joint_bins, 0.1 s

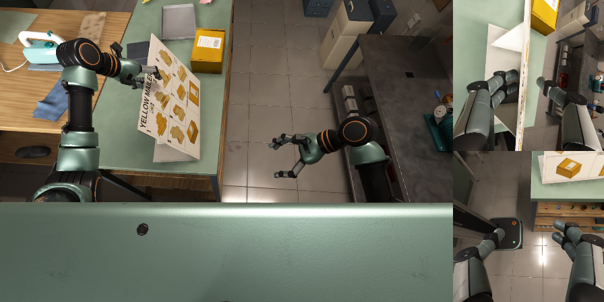R joints -11 24 122 64 -96 21, 346 -159 1036, -1 64 -76, 100 1 0, 79, tips 0 -49 145, 12 48 147, -12 48 147. L joints 22 19 95 43 -87 107, 615 252 1098, 45 -40 -80, 6 -88 48, 29, tips 0 22 146, 12 -25 146, -12 -24 146. Torso joints 889. Base. Head 0 66. Camera 113 0 1627, 41 0 -91, 0 -100 0

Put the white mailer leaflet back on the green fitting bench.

128 128 128 128 128 128 161 128 128 128 128 128 128 128 128 128 127 135 136 135 124 134 86 128 123 128 128 133 128 128 133 128 128 128 128 128 128 128
